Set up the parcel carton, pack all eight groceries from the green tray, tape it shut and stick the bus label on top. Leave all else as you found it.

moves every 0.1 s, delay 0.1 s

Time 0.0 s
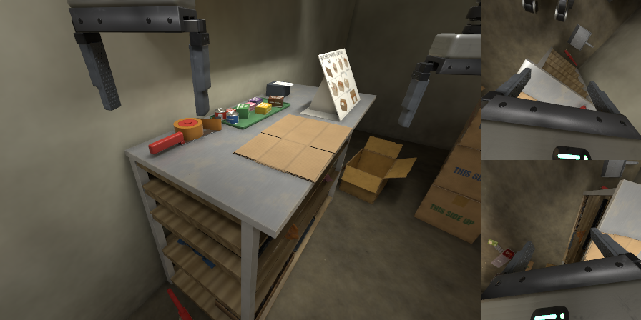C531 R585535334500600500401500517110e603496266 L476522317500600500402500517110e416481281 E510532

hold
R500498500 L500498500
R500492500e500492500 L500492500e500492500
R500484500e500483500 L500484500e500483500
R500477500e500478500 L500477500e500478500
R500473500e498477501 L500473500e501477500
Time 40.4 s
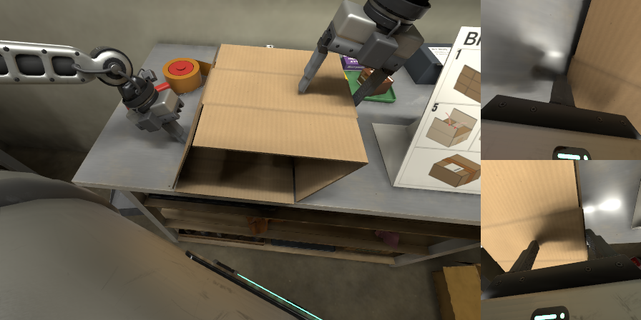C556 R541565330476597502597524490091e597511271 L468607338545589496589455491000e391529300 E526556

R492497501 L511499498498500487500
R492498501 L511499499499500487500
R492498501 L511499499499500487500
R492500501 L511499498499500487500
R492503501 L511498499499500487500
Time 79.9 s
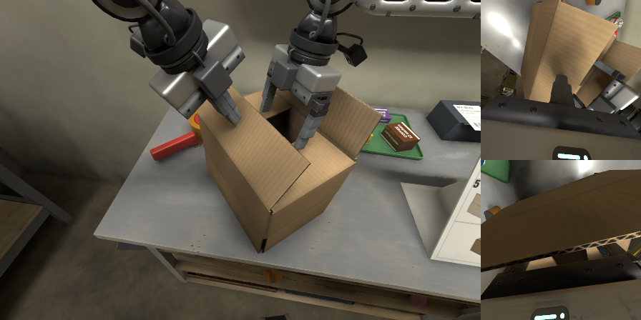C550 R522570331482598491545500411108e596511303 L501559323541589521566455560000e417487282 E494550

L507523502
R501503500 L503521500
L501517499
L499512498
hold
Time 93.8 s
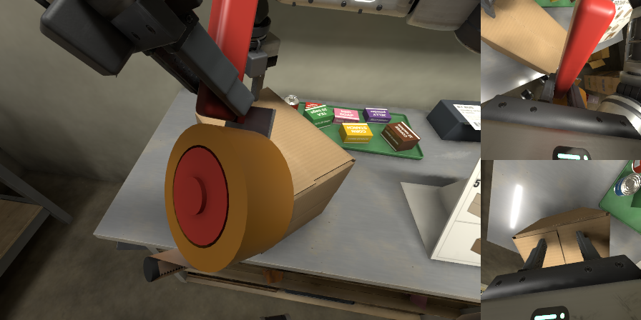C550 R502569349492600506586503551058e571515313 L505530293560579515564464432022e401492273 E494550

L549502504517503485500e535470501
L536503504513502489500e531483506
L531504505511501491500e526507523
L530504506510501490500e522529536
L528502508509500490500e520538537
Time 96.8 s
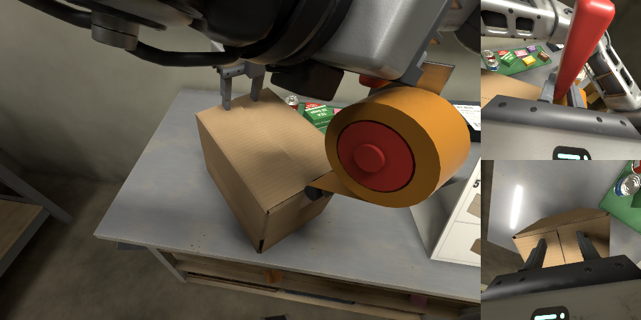C550 R502569349492599507586504551058e571515313 L538523300580543541553480418022e423485284 E494550

L499496503501500500500
L499498502501500500500
L499499502
L498501504501500500500
L496503507502500501500
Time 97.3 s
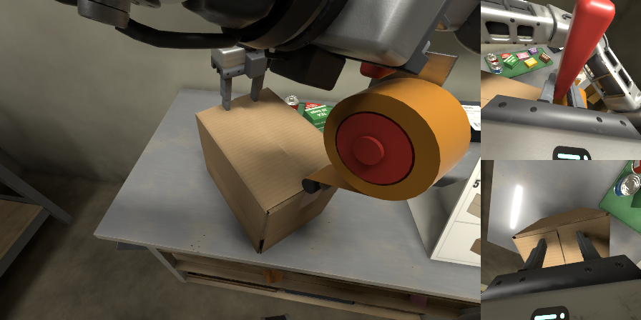C550 R502569349492599507586503551058e571515313 L537521301580543542553483417022e423484283 E494550

L494505510504500503500
L492505513506500504500
L489506516508500506500e496497494
L489506518508500506500e496496494
L492506515506500505500
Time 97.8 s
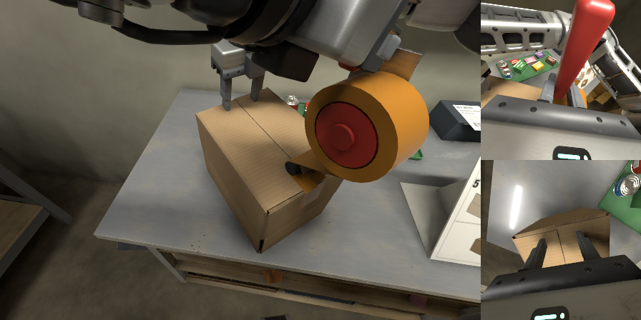C550 R502569350493599507586503551058e571515314 L534522307577543547554494416022e421483281 E494550

R502503500 L495505510504500504500
R502498499499499500500 L497504505
R504492498498498501460
R509487495497497504460
R514487493495497506460
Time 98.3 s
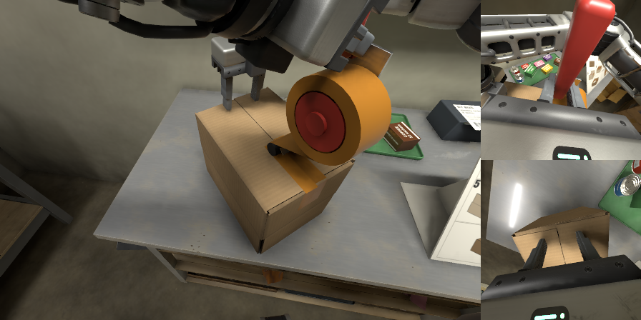C550 R503568349492600505585504552044e572514313 L531523311575543550554504416022e420482280 E494550

R517492492493498508482
R518498492492499509500
R518500492492500509500
R518501492492499509500
R519500492492499509500
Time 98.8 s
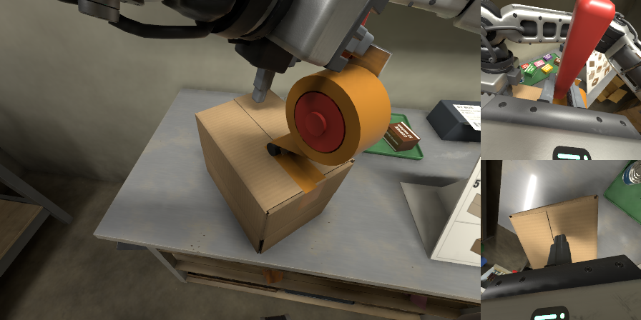C550 R512564344478597493582522553000e585517310 L531523311575544550554504416022e420482280 E494550

R520500491491499509500
R520500491491499509500
R520501491491500510500
R523502490490500511500
R524505490490499511500
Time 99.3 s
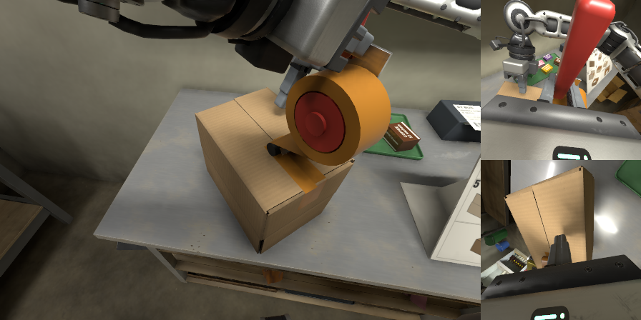C550 R523564340461589478575545549000e598524304 L531523311575544550554504416022e420482280 E494550

R516510494494499507500
R506513498
R500511500499500500500
R500507500
R500505500500500500500
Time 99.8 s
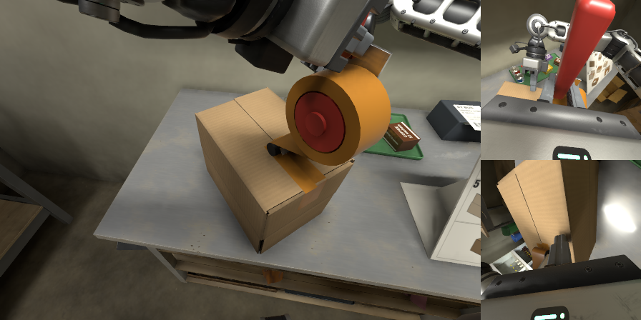C550 R530569337452582469569557544000e604529300 L531523311575544550554504416022e420482280 E494550

hold
hold
L497503505
L494503510497499499500
L489502518496499498500
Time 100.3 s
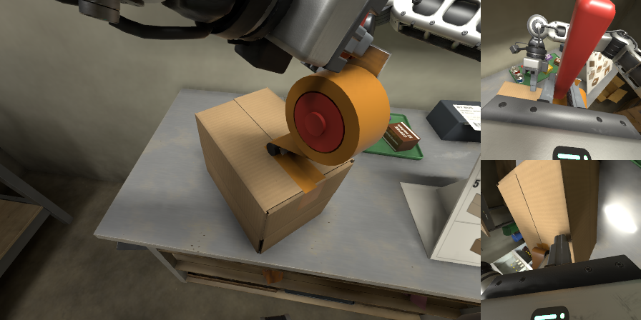C550 R530569337451582469568558545000e604529300 L531523312575543550554504416022e419482280 E494550

L485503524496500498500e487504495
L482503528496500498500
L482503528496500499500
L483504528496500499500
L483503528496499498500
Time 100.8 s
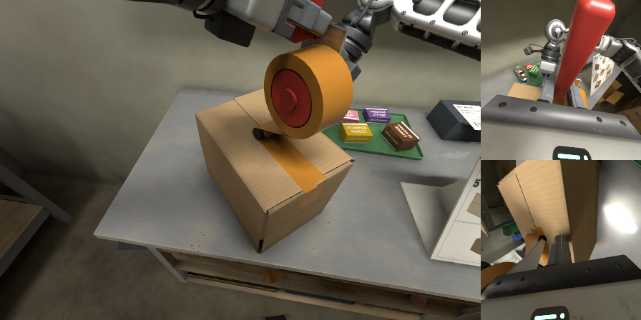C550 R530568337451582469568558545000e604529300 L523522324576543548554499416022e413484277 E494550

L482504529496499498500
L482504529496499499500
L482504529496500499500
L482504529496500498500
L482504529496500498500
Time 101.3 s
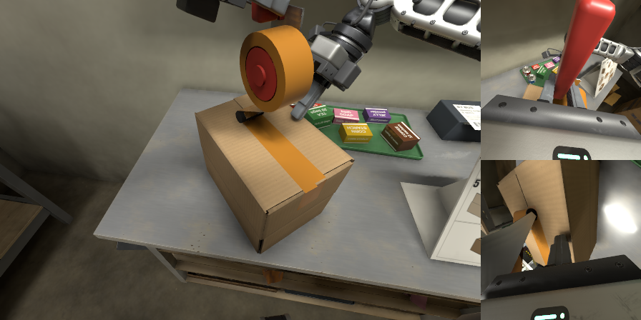C550 R530568337451582469568558545000e604529300 L514522338578543546554492416022e407491279 E494550

L483504528496500498500
L483504527496500498500
L483504527496500499500
L486504523496500498500
L489504519496500498500
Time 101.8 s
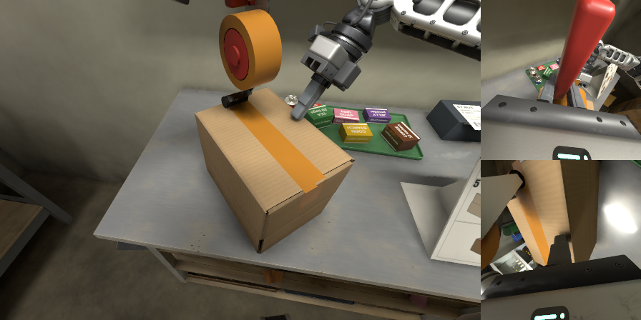C550 R530568337451582469568558545000e604529300 L504521352579543543553485417022e404506285 E494550

L491505515495499498500
L493507513494500497500
L495508511494500497500
L496506509493500496500
L496504508493500495500
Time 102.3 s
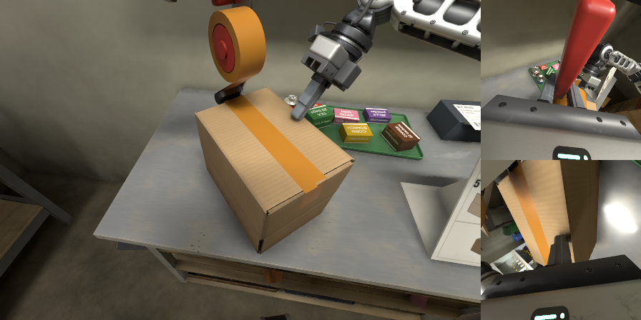C550 R530568337451581469568558544000e604529300 L499524361581543540553477418022e405512287 E494550

L496506507493501495500
L497507507492500495500
L497506507491500494500
L496506508490500493500
L496507508490500493500
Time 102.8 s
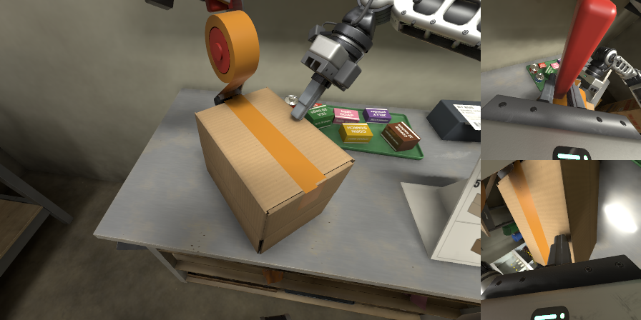C550 R530568337451581469568558544000e604529300 L496527365584541536551466421022e406518289 E494550

L496507508490500493500
L496507509490500493500
L496507509489500493500
L496508509490501493500
L496510509490501493500
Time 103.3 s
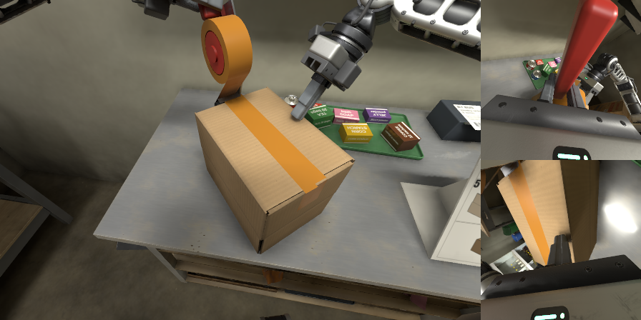C550 R530568337451581469568558544000e604529300 L492532371587538531548451427022e409523292 E494550

L497511508490500494500
L499511506492500496500
L500506503494500496500
hold
L504503499
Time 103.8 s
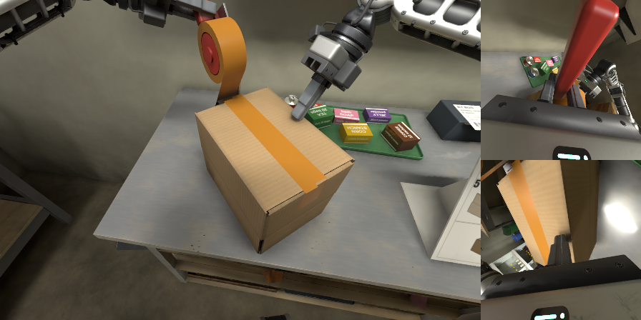C550 R530568337451582469568558545000e604529300 L489536376590534527543439434022e413528295 E494550

hold
hold
L503494498500501500500
R500504500 L503486498503501502500
R500500500 L504476496506501504500
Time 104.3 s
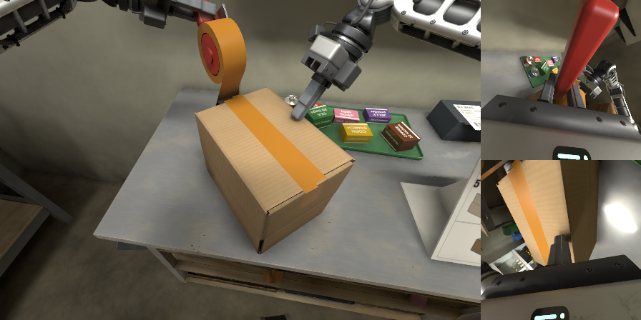C550 R530568337451582469568558544000e604529300 L489536376590535527543439433022e413527295 E494550

R500496500 L506470492508500505500
R500491500 L509463487510500506500
R500485500 L510458483512500507500e493468491
R500484500 L511456482512500507500
R500485500 L510459482511500507500
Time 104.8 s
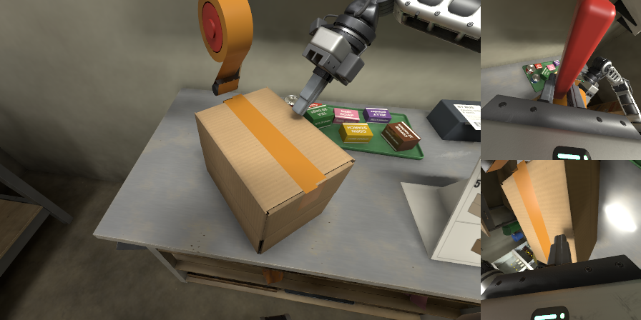C550 R530565337452582469569557544000e604528300 L493519371586540533549458424022e411515292 E494550

R499489500 L508468486508500506500
R500493500 L505478491506500503500
R500497500 L503489496
hold
hold
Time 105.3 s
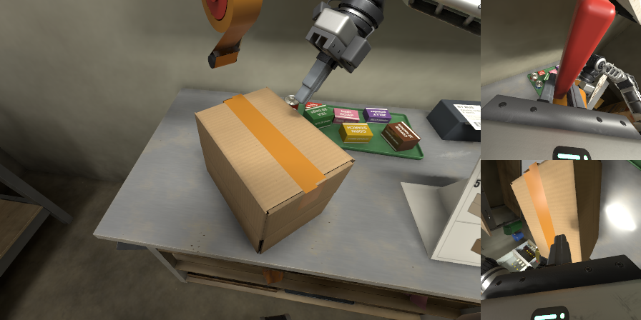C550 R530559337452582469569557544000e603526300 L496504364582542539552474419022e410505288 E494550

L500500499500500500500
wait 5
L500499499
hold
hold
hold
L488500495497496499500
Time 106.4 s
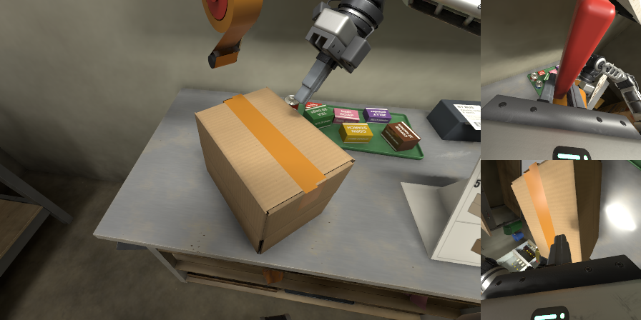C550 R530560337452582469569557544000e603526300 L497504364582542539552474419022e410505288 E494550

L474502490494492498500
L457506488490485497500
L446511490486479497500
L446515495484475497500
L452518502483474498500
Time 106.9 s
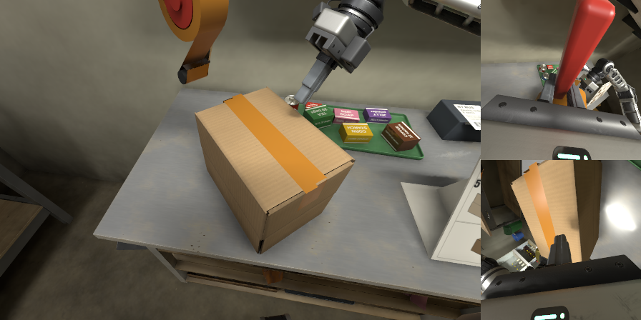C550 R530560337452582469569557544000e603526300 L477508360571547552570459441022e398503277 E494550

L460520508482473499500
L465521511481472499500e503480490
L470523512481472499500
L474523513481472499500
L479524514480471498500
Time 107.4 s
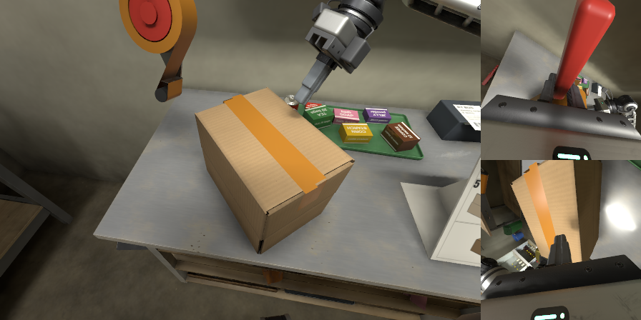C550 R530560337452582469569557544000e603526300 L456521365541566563585448499022e395495269 E494550

L483525513480472497500
L486526512481472495500
L488528512481472494500
L492529512481473492500
L495530511482473491500
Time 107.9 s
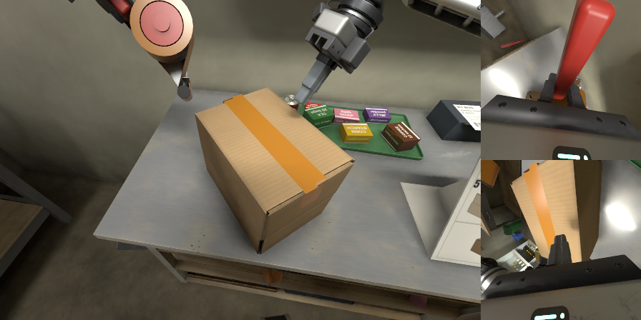C550 R530560337452582469569557544000e603526300 L448536372516585550565453559022e407491278 E494550

L497532509483473490500
L500533508484473488500
L503536507486473487500
L506539506487473487500
L510544503488474486500
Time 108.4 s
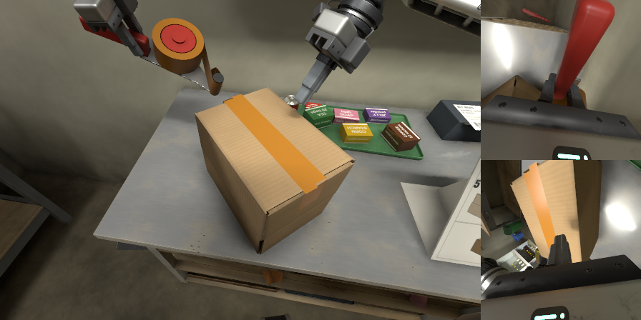C550 R530560337452582469569557544000e603526300 L448555377514594530515468594022e418499290 E494550

L514548500490475485500
L517552495491475485500
L520556490492476486500
L523558483494477486500
L524559479496479487500
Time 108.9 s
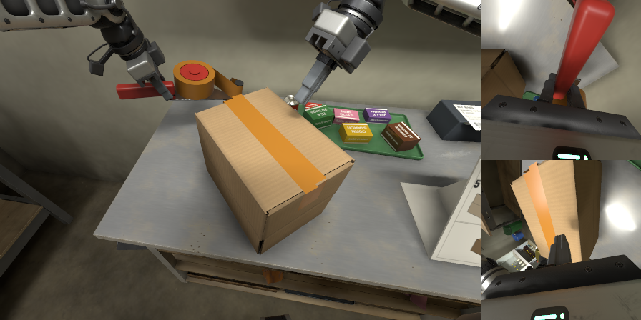C550 R530560337452582469569557544000e603526300 L457585375527594522463489592022e420513296 E494550

L523556477497484489500
L519552478498488491500
L512539485500493494500
L505525493501497497500
L502512499
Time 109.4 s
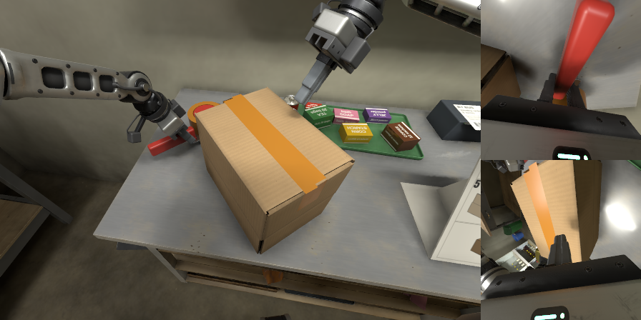C550 R530560337452582469569557544000e603526300 L466612365535590525441500581022e418524296 E494550

L500507500501500500532
hold
hold
hold
R500500500
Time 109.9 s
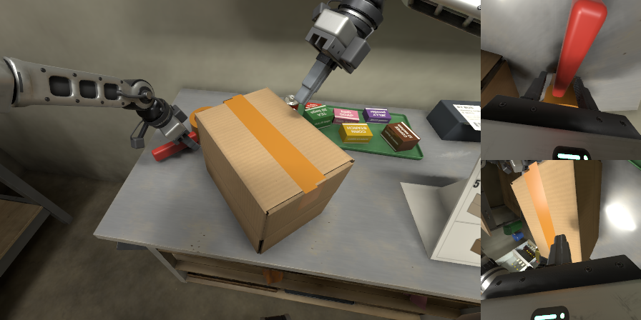C550 R530560337452582469569557544000e603526300 L466614365535590526440500580054e418526297 E494550

hold
L500500499
L498494498
L495487497
L490477494
L488471491
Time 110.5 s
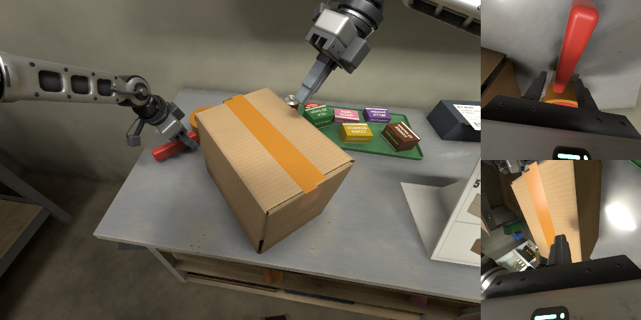C550 R530560337452582469569557544000e603526300 L465611364535590526441500580054e416524296 E494550

L490474492
L494482495
L497492498
L499498499
hold
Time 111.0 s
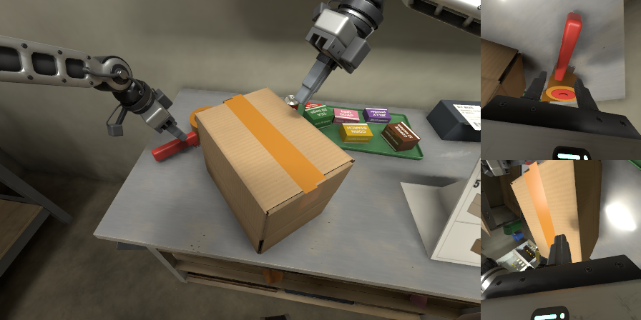C550 R530560337452582469569557544000e603526300 L461601361535590526440500580054e411515292 E494550

hold
R500499500 L500499500
R500495500e500491500 L500495500e498498499
R500487500e500484500 L500487500e498490499
R500479500e500480500 L500480500e499482500
R500477500e500478500 L500476500e500478500
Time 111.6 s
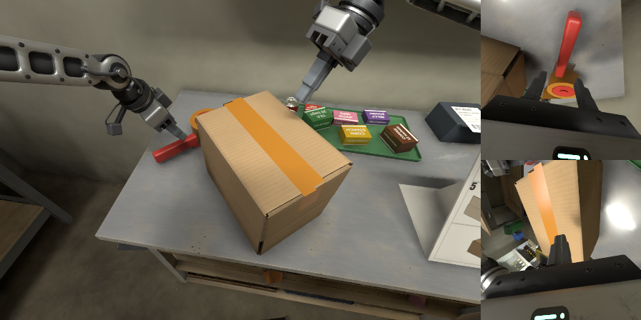C550 R530559337452582469569557544000e603525300 L461600361535590526440500580054e410517292 E494550

R500479500e500479500 L500478500e500479500
R500483500e500482500 L500484500e501482501
R500491500e501489500 L500492500e501490501
Le501497501
R500501500
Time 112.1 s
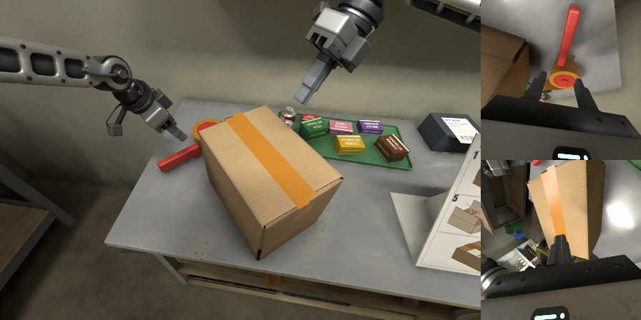C550 R530560337452582469569557544000e603525300 L461601361535590526440500580054e410516292 E494550

hold
hold
hold
Re500490499
Re500483498
Re500483498
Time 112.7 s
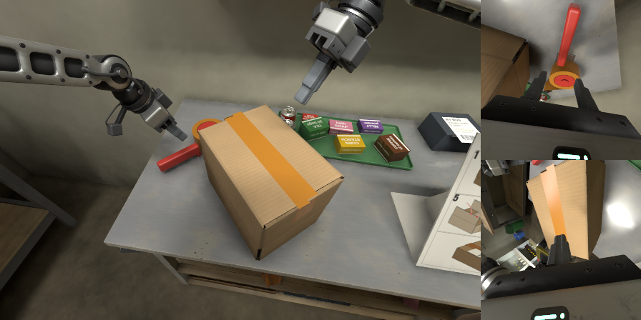C550 R530559337452582469569557544000e603523300 L461600361535590526441500580054e410515292 E494550

Re500483497
Re499485498
hold
hold
R501500500500501500500e500496499 L500500500500501500460
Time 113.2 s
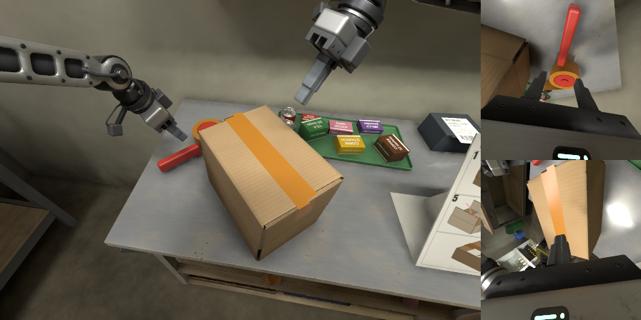C550 R530560337452582469569557544000e603516299 L461600361535590526440500580054e410516292 E494550

R503502501498506497500 L501500498501503499460
R505504502496513493500 L501501496503505497460
R510508503493522488500 L502501491505510494485
R514511505489530484500 L503500486507514492500
R517513505486533483500 L502499481507515492500
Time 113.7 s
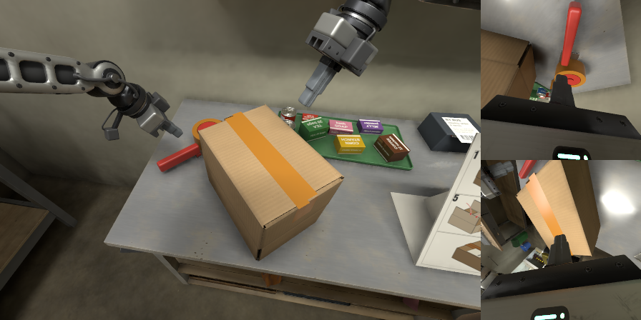C550 R533562338456586474584550520000e604513298 L462601358544586527450498587000e406518290 E494550

R518513504485534483500 L502498478507515492500
R518513503483534483500 L503498474507514491500
R517513502482534485500e495494503 L503497472507514491500
R515514501481534486500 L503496471507514492500
R514514501480533487500 L505496470508514493500
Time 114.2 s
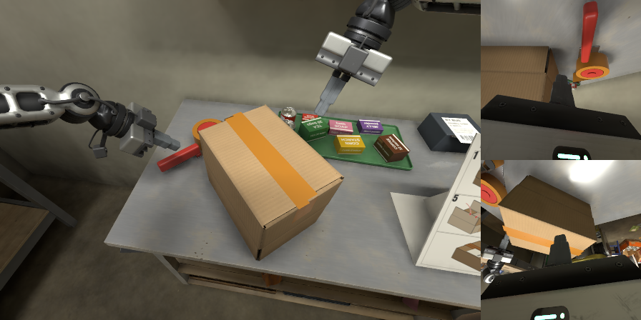C550 R543570340466589471586517451000e603511298 L463600345563574523475491596000e393528279 E494550

R512515501478533488500 L508497469508514493500
R510516501477533490500 L510497470508514493500
R508518500477533492500 L512498472508514493500
R505519500477533494500e500520505 L514498473508514493500
R501520501476533496500 L516498475508514492500
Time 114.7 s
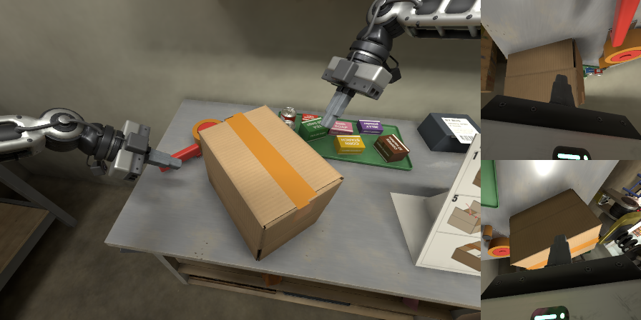C550 R548579340460581457540473412000e600514301 L468598329577562515499478597000e385536268 E494550

R498521501476532498500 L518499477508514492500
R494522501476532501500 L521500479508514492500
R491523502476532503500 L523500481508514492500
R487524503477532506500 L524501482507514492500
R484524503480530508500 L524501484506513492500
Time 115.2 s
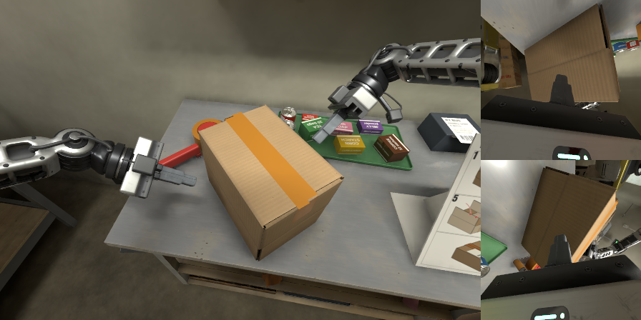C550 R545590341432559457488433427000e601526302 L479597317588548502520462590000e385544266 E494550

R487520503485523508500 L519501488505510494500
R490513502491515506500 L513501493503507496500
R494506501496508503500 L506501497
L502500499500501499500
R500500500
